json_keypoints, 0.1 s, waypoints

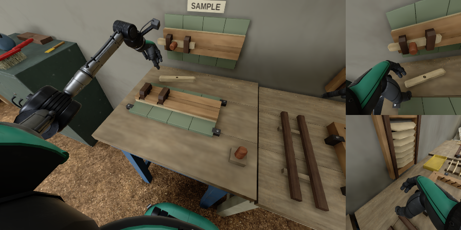R 639 -339 142, 58 27 -77, 42 -91 0, 48, tips 15 15 125, 24 78 125, 6 78 125, -10 40 66, -21 39 59. L 667 336 125, 11 -33 -94, -94 -34 1, 47, tips 15 -16 124, 24 -78 125, 6 -78 125, -10 -40 66, -21 -39 60. Base. Head 22 44. Camera 123 31 466, 59 27 -77, 37 -93 -4
{"right": {"points": [569.1, -370.8, 234.0, 624.7, -307.8, 141.8, 653.2, -369.5, 141.9], "thumb": [14.7, 15.2, 124.8], "index": [24.0, 78.3, 125.3], "middle": [6.1, 78.2, 125.2], "ring": [-9.6, 39.9, 65.9], "little": [-21.2, 38.9, 59.3]}, "left": {"points": [653.9, 375.3, 237.2, 635.0, 324.5, 125.0, 698.4, 347.3, 124.2], "thumb": [15.0, -15.8, 124.0], "index": [23.6, -78.0, 125.2], "middle": [5.8, -78.3, 125.3], "ring": [-10.1, -40.4, 66.0], "little": [-21.4, -39.2, 59.7]}, "base": [0.0, 0.0, 0.000], "head": [0.379, 0.770]}

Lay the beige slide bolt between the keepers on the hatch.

{"right": {"points": [569.1, -370.0, 233.9, 624.8, -307.0, 141.7, 653.3, -369.2, 141.8], "thumb": [14.9, 14.9, 123.8], "index": [24.0, 78.8, 125.3], "middle": [5.8, 78.5, 125.1], "ring": [-9.8, 39.2, 64.5], "little": [-20.6, 38.8, 58.8]}, "left": {"points": [688.1, 375.4, 211.6, 661.6, 344.2, 93.9, 726.1, 363.3, 93.6], "thumb": [14.7, -14.9, 124.3], "index": [23.6, -77.7, 125.6], "middle": [5.8, -78.5, 125.4], "ring": [-10.2, -40.8, 65.9], "little": [-20.7, -39.1, 58.7]}, "base": [-0.1, -0.3, 0.000], "head": [0.365, 0.769]}
